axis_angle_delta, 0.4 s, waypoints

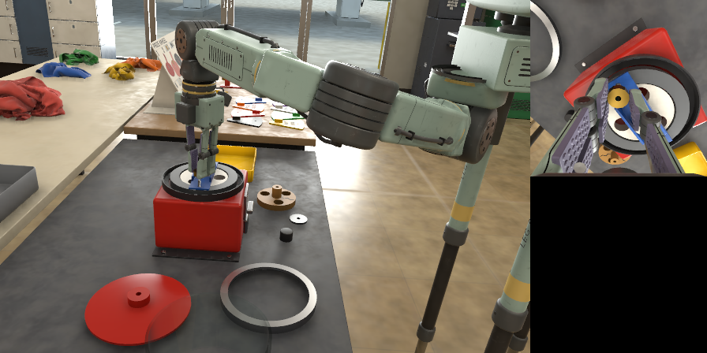R 711 -21 194, 0 0 -100, 83 -55 0, 23. Base. Camera 568 794 554, 1 -91 -42, -100 -4 6

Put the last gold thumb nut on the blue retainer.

position: 0.0 -0.1 -0.5; rotation: -0.63 0.77 0.03 0.3; gripper: 0.0
base: 0.0 0.0 0.0
